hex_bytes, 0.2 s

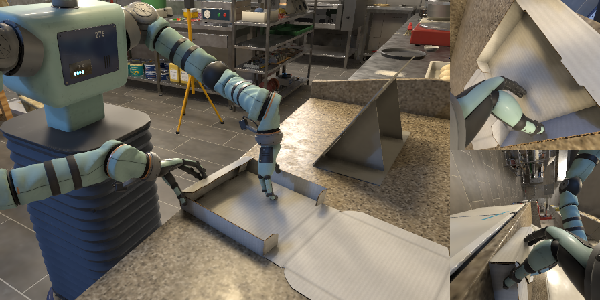R -84 470 724, 65 76 -10, 40 -23 89, 77, tips 13 -6 104, 18 83 106, 3 84 105. L 121 483 764, 39 86 32, 28 -44 85, 65, tips 13 0 105, 16 -77 106, 3 -79 105. Base. Camera 516, -1 45 89, 100 1 0

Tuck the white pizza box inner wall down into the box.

8008008008008008003E88008008008008008008008008008008008008008008002638008008008157F27F9800800800800800800
